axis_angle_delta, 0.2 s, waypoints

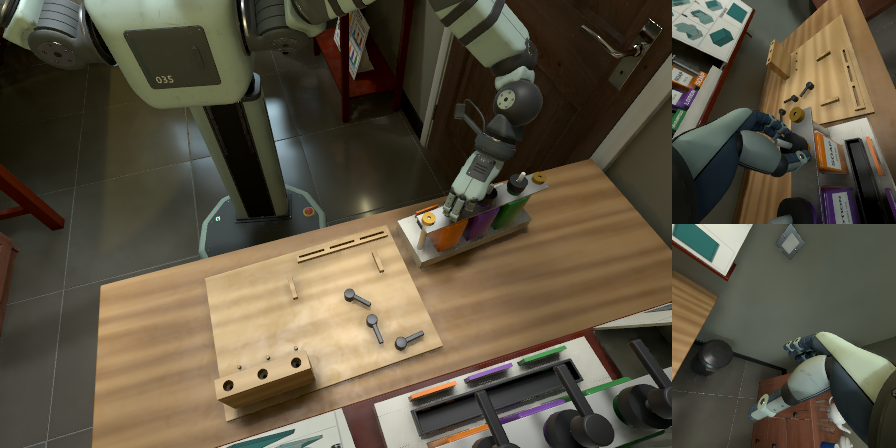R 476 -328 1239, 1 0 -100, 96 -29 0, 81, tips 13 -10 103, 18 89 104, 3 90 105, -11 90 102. L 414 514 942, 0 0 -100, -77 63 0, 28, tips 24 -20 104, 19 -62 105, 4 -58 105, -8 -35 47. Base. Camera 812 277 1536, -54 1 -84, 7 100 -3

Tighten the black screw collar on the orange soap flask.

right position: 0.0 0.0 0.0
left position: -0.1 -0.1 0.0; rotation: -0.01 0.00 1.00 3.2; gripper: 2.9; thumb: 0.0 0.1 0.0; index: 0.0 -0.1 0.0; middle: 0.0 -0.1 0.0; ring: 0.0 0.0 0.0
base: 0.0 0.0 0.0
